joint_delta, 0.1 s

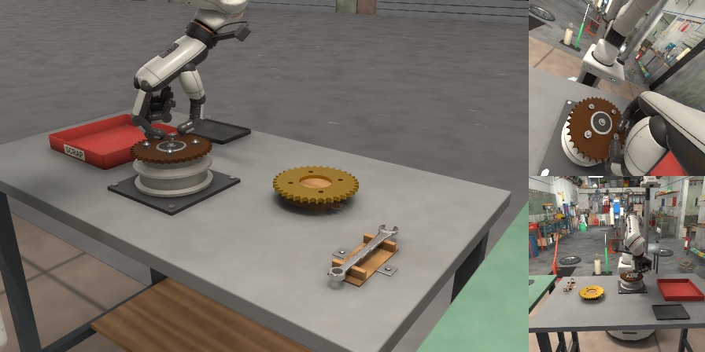R joints -2 40 66 -38 138 150, 591 49 82, 0 0 -100, -94 35 0, 8, tips 24 45 154, 25 88 157, 9 61 105, -14 57 93, -30 56 85. Torso joints 409. Base. Camera 18 -751 409, 66 64 -39, 69 -73 -1

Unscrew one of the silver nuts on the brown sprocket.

R499502500498500496493t500505500i500495500m500500500r500500500l500500500 B500500500
